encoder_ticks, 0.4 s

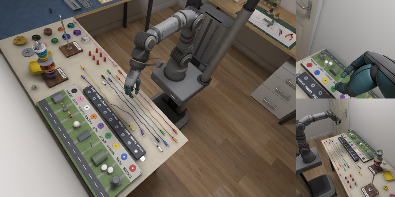R joints 7 1 12 90 17 53 -5, 506 104 343, -4 25 -97, 99 14 0, 6, tips 13 26 104, 13 53 105, 5 37 63. Torso joints 512. Base. Camera 805 411 987, -43 -33 -84, -75 65 13
2128,2064,2183,3068,2246,2652,1996,6,13,26,104,13,53,105,5,37,63,512,0,0,2048

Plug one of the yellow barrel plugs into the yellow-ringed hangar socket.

2124,2065,2178,3070,2247,2650,1994,6,12,26,104,13,53,105,5,37,62,490,0,0,2048
